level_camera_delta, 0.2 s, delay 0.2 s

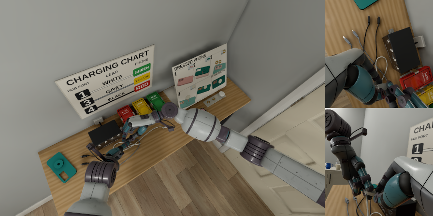R -105 804 288, -52 68 -51, -81 -58 6, 0, tips 21 47 153, 25 68 155, 9 55 81. L -111 806 250, 50 45 74, 49 -85 19, 5, tips 22 -38 154, 24 -72 156, 9 -55 93. Base. Camera 926, 8 86 51, 100 -9 0

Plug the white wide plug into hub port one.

R500500500t501504499i500496499m500500499 L500500500500500500495t501484496i502514495m500501496 B500500500
